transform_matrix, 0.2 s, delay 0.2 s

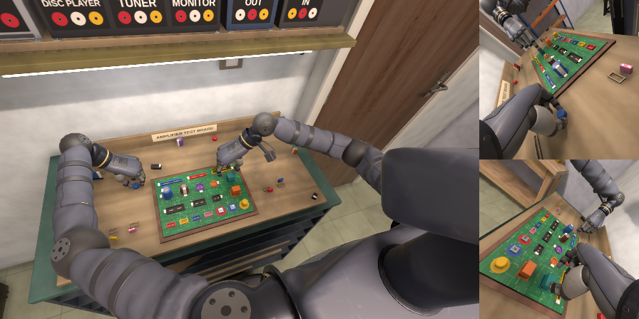R 495 67 81, 0 0 -100, 1 100 0, 19, tips 15 23 124, 15 71 126, 7 43 69, -10 40 60, -22 41 54. L 565 377 33, 0 0 -100, 17 98 0, 5, tips 15 -33 124, 15 -63 125, 6 -44 72, -10 -40 64, -21 -39 58. Camera 78 252 739, 55 -29 -78, -34 -93 11
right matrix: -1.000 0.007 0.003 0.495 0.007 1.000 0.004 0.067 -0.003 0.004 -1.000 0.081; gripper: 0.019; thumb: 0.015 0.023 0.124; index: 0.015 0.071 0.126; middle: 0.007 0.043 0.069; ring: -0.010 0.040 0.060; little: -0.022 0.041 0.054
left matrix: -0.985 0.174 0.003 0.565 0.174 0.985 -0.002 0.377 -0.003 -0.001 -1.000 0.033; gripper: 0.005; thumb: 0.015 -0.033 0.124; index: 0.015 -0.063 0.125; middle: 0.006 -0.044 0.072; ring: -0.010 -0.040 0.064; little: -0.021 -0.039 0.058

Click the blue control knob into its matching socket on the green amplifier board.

right matrix: -1.000 0.001 0.004 0.495 0.001 1.000 0.003 0.082 -0.004 0.003 -1.000 0.064; middle: 0.007 0.043 0.074; ring: -0.010 0.040 0.063; little: -0.022 0.039 0.059
left matrix: -0.985 0.174 0.003 0.565 0.174 0.985 -0.003 0.377 -0.003 -0.003 -1.000 0.033; gripper: 0.000; thumb: 0.016 -0.043 0.121; index: 0.017 -0.053 0.123; middle: 0.006 -0.044 0.067; ring: -0.010 -0.040 0.059; little: -0.021 -0.039 0.054
